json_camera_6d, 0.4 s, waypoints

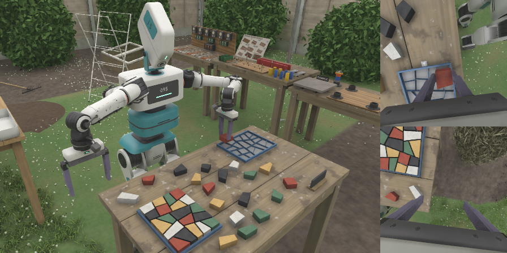R -368 213 1031, -1 88 47, -75 30 -59, 128. L 199 52 1600, -2 89 46, -62 -37 69, 52. Base. Camera 873, 1 -88 -47
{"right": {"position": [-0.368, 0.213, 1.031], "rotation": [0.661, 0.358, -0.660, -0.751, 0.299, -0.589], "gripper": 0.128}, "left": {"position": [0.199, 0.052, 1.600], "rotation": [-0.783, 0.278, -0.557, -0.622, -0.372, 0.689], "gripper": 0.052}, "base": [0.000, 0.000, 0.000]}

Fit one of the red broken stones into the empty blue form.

{"right": {"position": [-0.368, 0.213, 1.031], "rotation": [0.661, 0.358, -0.660, -0.751, 0.299, -0.589], "gripper": 0.128}, "left": {"position": [0.200, 0.057, 1.604], "rotation": [-0.772, 0.287, -0.567, -0.635, -0.368, 0.679], "gripper": 0.042}, "base": [0.000, 0.000, 0.000]}
